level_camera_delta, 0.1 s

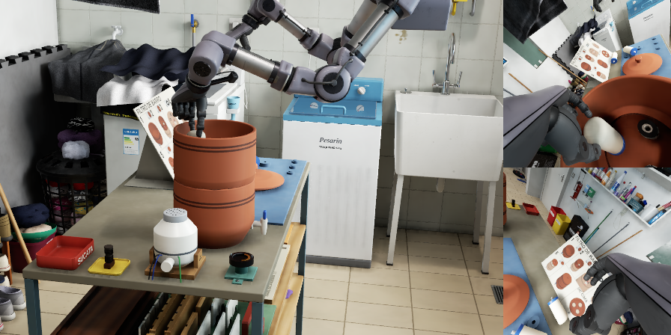R -53 369 2450, 1 100 0, -96 1 -29, 67, tips 15 6 124, 24 87 126, 5 87 125, -11 40 66, -27 38 59. L -143 450 1808, 0 100 -1, 48 -1 -88, 30, tips 14 -15 124, 23 -76 126, 5 -45 63, -12 -42 56, -28 -39 52. Base. Camera 754, 1 29 96, 100 -2 0

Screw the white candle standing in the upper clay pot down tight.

R500500500500500500499t500500500i500500500m500500500r500501500l500500500 L501500499500443500504t501503500i500497500m500501506r500501505l500501505 B500500500
